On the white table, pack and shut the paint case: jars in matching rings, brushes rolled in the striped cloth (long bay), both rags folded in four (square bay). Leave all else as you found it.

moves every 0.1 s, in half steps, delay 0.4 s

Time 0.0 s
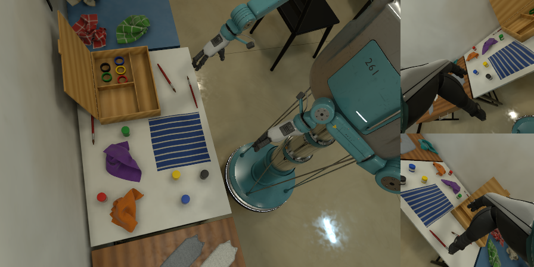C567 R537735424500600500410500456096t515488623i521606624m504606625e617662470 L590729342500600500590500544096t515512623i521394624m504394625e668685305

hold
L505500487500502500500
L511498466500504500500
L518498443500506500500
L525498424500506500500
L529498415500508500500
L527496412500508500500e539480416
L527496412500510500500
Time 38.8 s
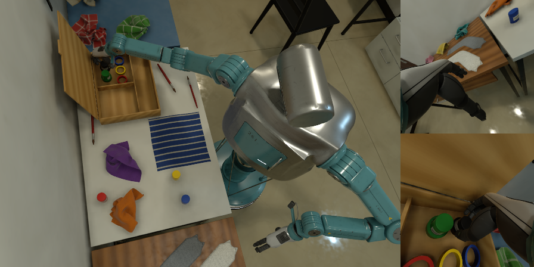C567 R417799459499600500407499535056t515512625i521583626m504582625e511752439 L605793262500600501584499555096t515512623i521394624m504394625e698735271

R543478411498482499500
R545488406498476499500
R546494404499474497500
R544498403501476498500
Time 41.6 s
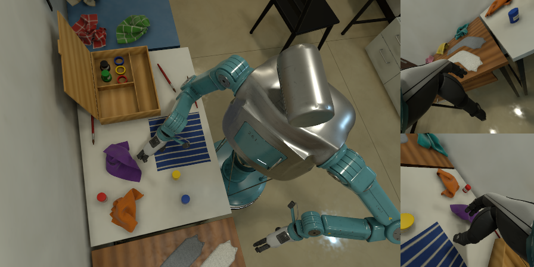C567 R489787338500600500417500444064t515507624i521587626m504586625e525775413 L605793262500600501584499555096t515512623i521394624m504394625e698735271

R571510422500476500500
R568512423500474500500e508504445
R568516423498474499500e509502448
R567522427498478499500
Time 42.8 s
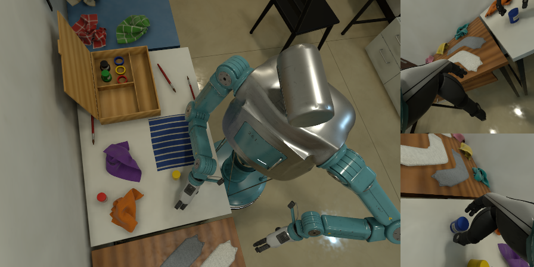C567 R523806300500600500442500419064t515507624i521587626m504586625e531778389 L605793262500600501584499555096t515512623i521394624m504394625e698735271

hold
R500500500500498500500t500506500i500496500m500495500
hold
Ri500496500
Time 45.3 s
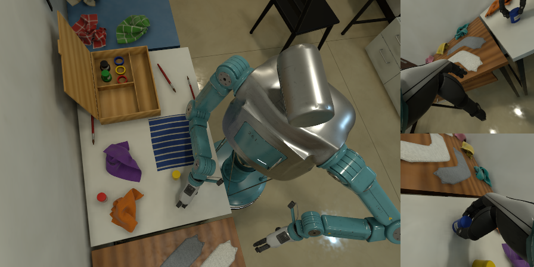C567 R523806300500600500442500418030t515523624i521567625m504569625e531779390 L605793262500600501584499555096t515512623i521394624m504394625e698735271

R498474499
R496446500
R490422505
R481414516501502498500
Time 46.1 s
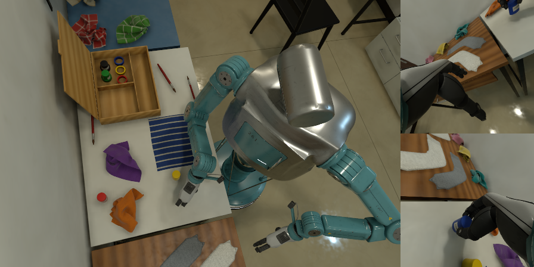C567 R521792302500600500442500419030t515523624i521567625m504569625e528777386 L605793262500600501584499555096t515512623i521394624m504394625e698735271

R429490578500520500500e476488568
R431494579500520500500e481486572
R431496579500518500500
R431496579502518501500
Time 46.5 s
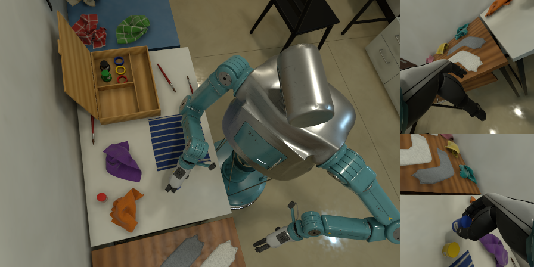C567 R508785316500600500434500425029t515523624i522567625m504569625e522776396 L605793262500600501584499555096t515512623i521394624m504394625e698735271

R430496580502518501500
R429496578500518500500
R431496579500516500500
R430496580502516501500
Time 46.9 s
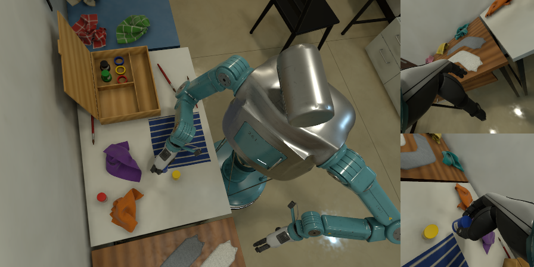C567 R492784335501600500423501436029t515523624i521567625m504569625e519772412 L605793262500600501584499555096t515512623i521394624m504394625e698734271

R434496584502518501500
R437498585502518501500
R441498587499518502500
R445498588499516502500
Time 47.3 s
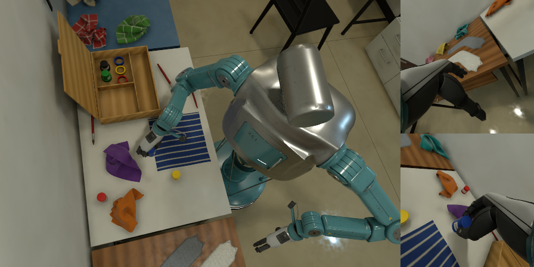C567 R479783349501600500417501445029t515523624i521567625m504569625e519767425 L605793262500600501584499555096t515512623i521394624m504394625e698735271

R448498591502514501500
R451500593502512501500
R455502594502510501500
R459502596500508500500
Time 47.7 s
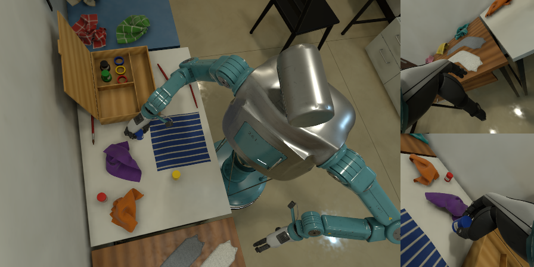C567 R466783368500600499410500455029t515523624i521567625m504569625e523763436 L605793262500600501584499555096t515512623i521394624m504394625e698735271

R462500599500506500500
R466500600502506501500
R470502600502506501500
R472504601500508500500
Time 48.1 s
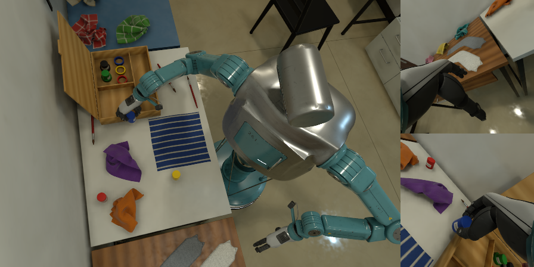C567 R456783390501600499407500462029t515523624i521567625m504569625e529760443 L605793262500600501584499555096t515512623i521394624m504394625e698735271

R474504601500508500500
R474502601502506501500
R474502601502506501500
R472502601502506501500
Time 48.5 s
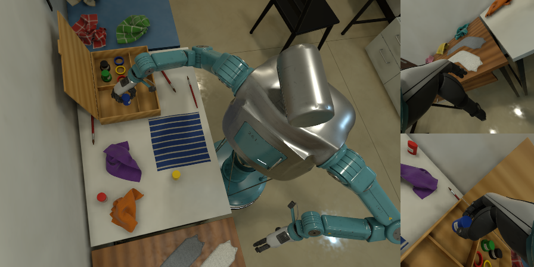C567 R449783411501600499406500467029t515523624i521567625m504569625e533757448 L605793262500600501584499555096t515512623i521394624m504394625e698735271

R473502603500506500500
R474502601500508500500
R474504601502508501500
R474508601502508501500
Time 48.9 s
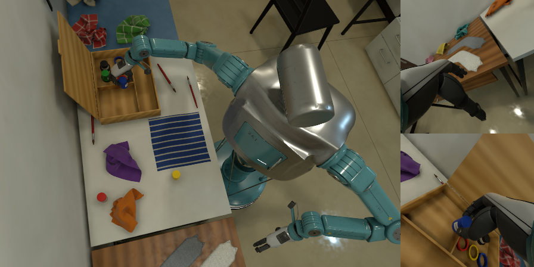C567 R444784430501600500404500470029t515523624i521567625m504569625e535754452 L605793262500600501584499555096t515512623i521394624m504394625e698735271

R472510601502508501500
R473518597502508501500m500494498
R475538581
R481556561
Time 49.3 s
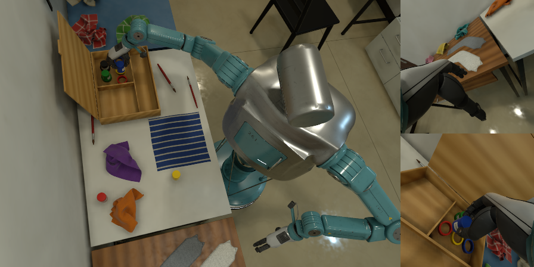C567 R438785454500600500403500476029t515523624i521567625m504569625e531750454 L605793262500600501584499555096t515512623i521394624m504394625e698735271

R487562534
R493554512
R497532501
Rt501510498i500494499m500495498
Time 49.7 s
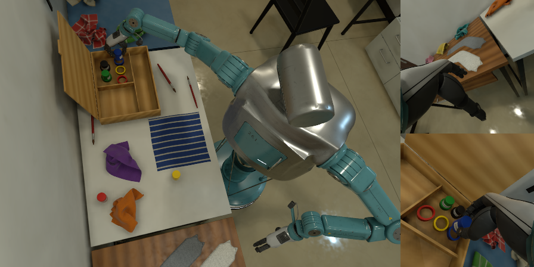C567 R434792469500600500402500479029t516523624i521567625m504568625e524746453 L605793262500600501584499555096t515512623i521394624m504394625e698735271

Rt501508498i500495499m500496498
hold
hold
R500502500
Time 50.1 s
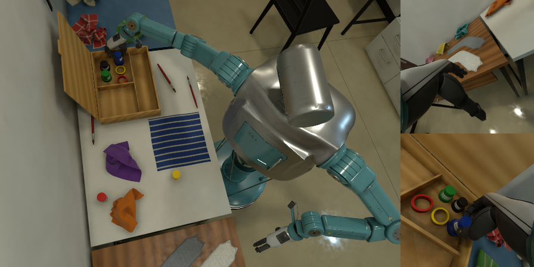C567 R433800471500600500402500479029t516523624i521567625m503568625e521747451 L605793262500600501584499555096t515512623i521394624m504394625e698735271

R499504502
R497506501
R497508501
R499510502
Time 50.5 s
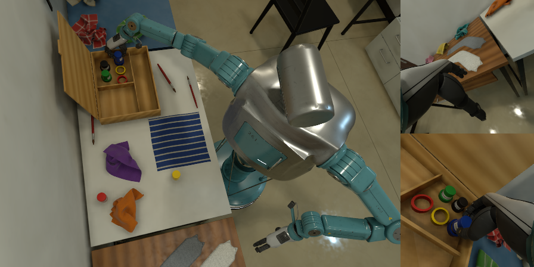C567 R433800471500600500402500479030t516523624i521567625m503568624e521747451 L605793262500600501584499555096t515512623i521394624m504394625e698735271

R499510502
R500512500
R498512499
R500512500
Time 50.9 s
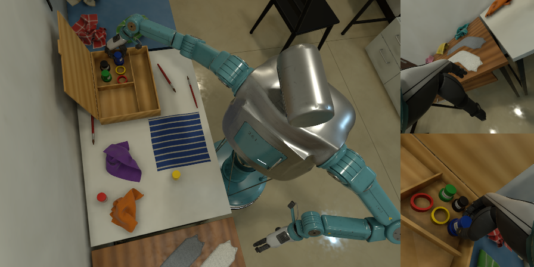C567 R433802471500600500402500479030t516523624i521567625m503568624e520747450 L605793262500600501584499555096t515512623i521394624m504394625e698735271

R500510500t499509499
R500510500
R500510500
R500510500
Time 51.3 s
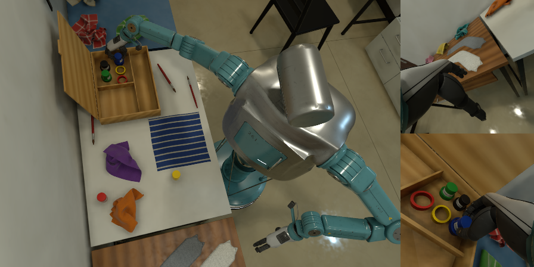C567 R432804471500600500402500479030t516523624i521567625m503568624e520748449 L605793262500600501584499555096t515512623i521394624m504394625e698735271

R500500500t500511498i499494499m501496499
hold
hold
hold
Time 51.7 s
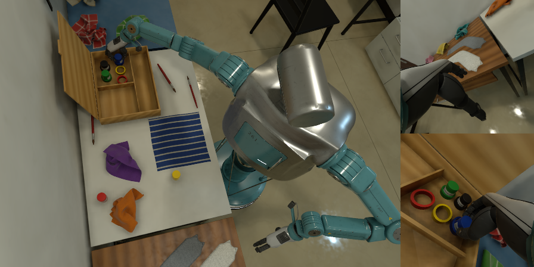C567 R432806471500600500402500479029t515523624i521566625m503568624e519748449 L605793262500600501584499555096t515512623i521394624m504394625e698735271

hold
hold
Rt500509498i500495499m500496499
Rt500504499i500498499m500498499
Rt500499500i500501500m500501500
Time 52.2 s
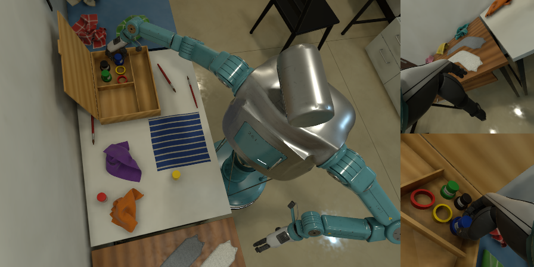C567 R432805471500600500402500479029t515523624i521566626m504568625e519748449 L605793262500600501584499555096t515512623i521394624m504394625e698735271

Rt500499500
Rt500498500i500502500m500502500
Rt500498500i500502500m500502500
Rt500496500i500505500m500505500
Rt500496500i500508500m500505500
Rt500498500i500506500
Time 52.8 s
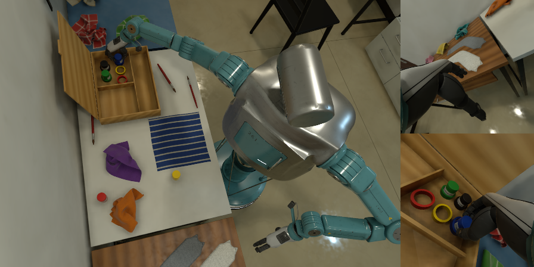C567 R433805471500600500402500479033t515521624i521568626m504570625e519748449 L605793262500600501584499555096t515512623i521394624m504394625e698735271

hold
hold
Rm500501501
hold
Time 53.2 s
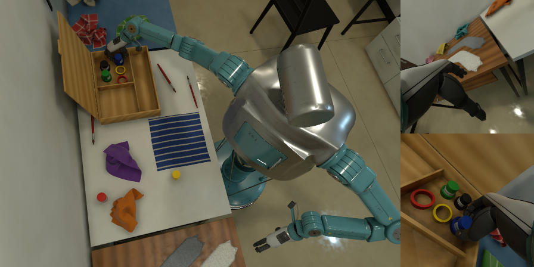C567 R433805471500600500402500479043t515518624i521576626m504576625e519748449 L605793262500600501584499555096t515512623i521394624m504394625e698735271

hold
R502474501t500496500i500504500m500504500
R503446499t500491500i500510500m500509500
R505424491t500490500i500510500m500510500
R509418478
R516434448498498499500
R523458419498496499500
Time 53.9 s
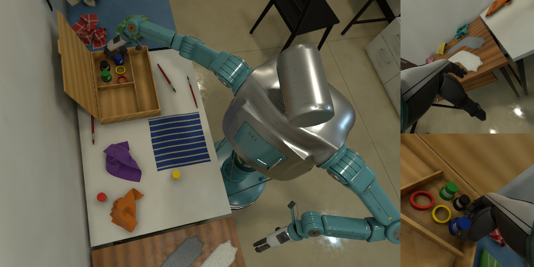C567 R433800471500600500402500479050t515515624i521579626m504580626e521747451 L604793262500600501584499555096t515512623i521394624m504394625e698735271

R525478402500492500500
R524488398500490500500
R524494398498492499500
R524498398498492499500
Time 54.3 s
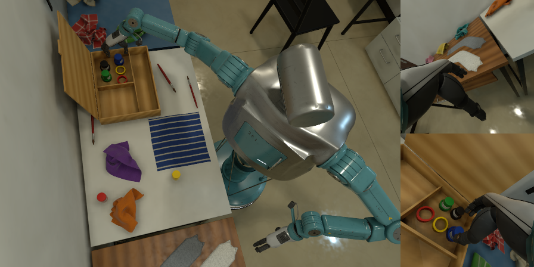C567 R436786458500600500403500477064t515508624i521586626m504586626e528748454 L605793262500600501584499555096t515512623i521394624m504394625e698735271

R524500398498492499500
R524500398498492499500
R524500400498492499500
R524498400498492499500
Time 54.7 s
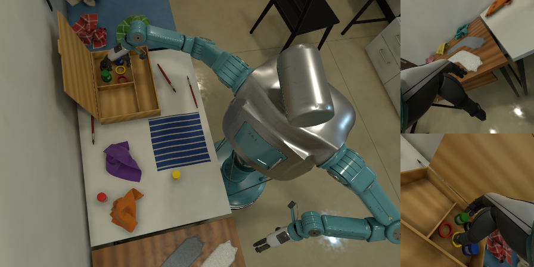C567 R441785439500600501404500472064t515507624i521586626m504586626e533752452 L605793262500600501584499555096t515512623i521394624m504394625e698735271

R524500398500494500500
R526500399500494500500
R528500399498492499500
R531500403498492499500
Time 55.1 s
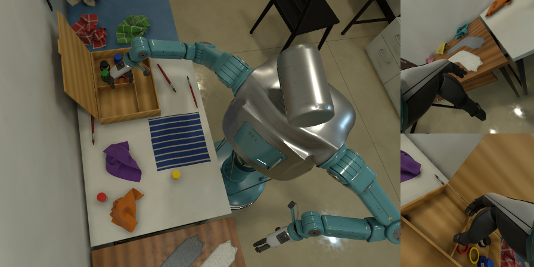C567 R447784415500600500406500466064t515507624i521586626m504586626e533756450 L605793262500600501584499555096t515512623i521394624m504394625e698735271

R537502403498492499500
R543502405500492500500
R549502407500488500500
R552504411498484499500
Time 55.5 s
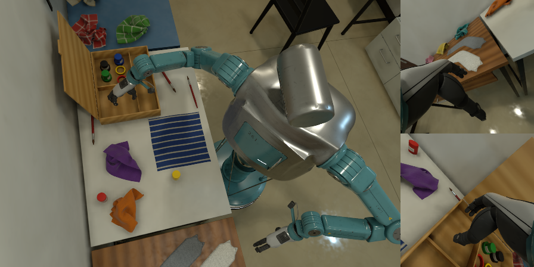C567 R453785394500600500408500462064t515507624i521586626m504586626e530759446 L605793262500600501584499555096t515512623i521394624m504394625e698735271

R556504415498482499500
R562506417498480499500
R569506421500480500500
R572506425500480500500
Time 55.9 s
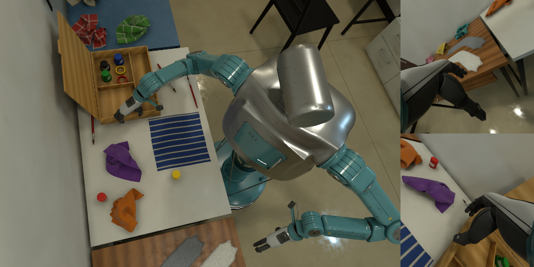C567 R462785377500600500411500455064t515507624i521586626m504586626e527762441 L605793262500600501584499555096t515512623i521394624m504394625e698735271

R575506428498480499500
R577508429498478499500
R577508429500478500500
R575508428500480500500
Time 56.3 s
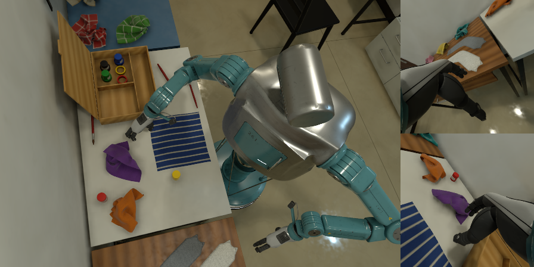C567 R478787359500600500419500441064t515507624i521586626m504586626e526765435 L605793262500600501584499555096t515512623i521394624m504394625e698735271

R574508430498478499500
R574510430499478497500
R574516430500476500500
R571526433500478500500
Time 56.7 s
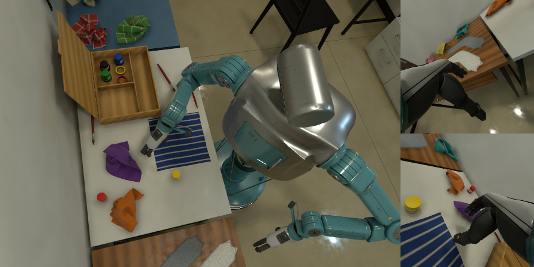C567 R492788345499600500428500431064t515507624i521586626m504586626e525769427 L605793262500600501584499555096t515512623i521394624m504394625e698735271

R556548449498486499500
R536568467
R519570484
R507556494
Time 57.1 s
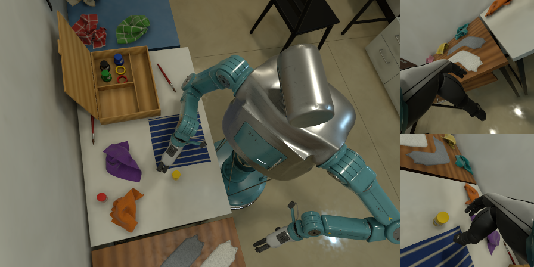C567 R507792331499600500440500420064t515507624i521586626m504586626e527775416 L605793262500600501584499555096t515512623i521394624m504394625e698735271

R502532501
R499512502500500500500
hold
hold
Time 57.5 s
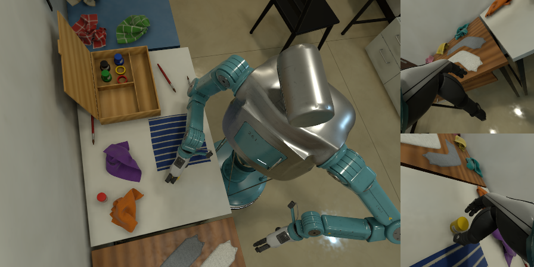C567 R512806326500600499442500419064t515507624i521586626m504586626e533777416 L605793262500600501584499555096t515512623i521394624m504394625e698735271

hold
Rt500506500i500496500m500495500
hold
Rt500506500i500496500m500495500
Rt500505500i500495500m500495500
Rt500504500i500495500m500494500
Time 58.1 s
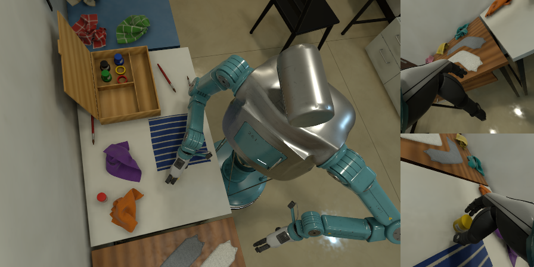C567 R512806326500600499442500419060t515510624i521584626m504584626e533776417 L605793262500600501584499555096t515512623i521394624m504394625e698735271

Rt500504500i500495500m500494500
Rt500504500i500495500m500494500
Rt500504500i500494500m500494500
Rt500504500i500494500m500494500
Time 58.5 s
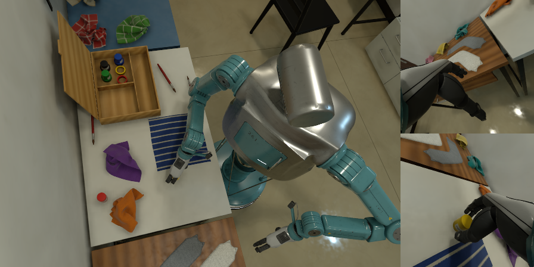C567 R512806326500600499442499419048t515515624i521579626m504578626e533776417 L605793262500600501584499555096t515512623i521394624m504394625e698735271

Rt500504500i500494500m500494500
Rt500504500i500494500m500494500
Rt500504500i500494500m500494500
Rt500499500i500494500m500499500
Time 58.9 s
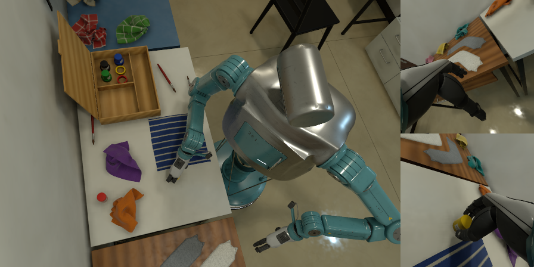C567 R512806326500600499442500419037t515520624i521572626m504571626e533776417 L605793262500600501584499555096t515512623i521394624m504394625e698735271

Rt500502500i500498500m500498499
Rt500507499i500497499m501497499
Rt501514497i499495498m501495498
Rt501514497i499494498
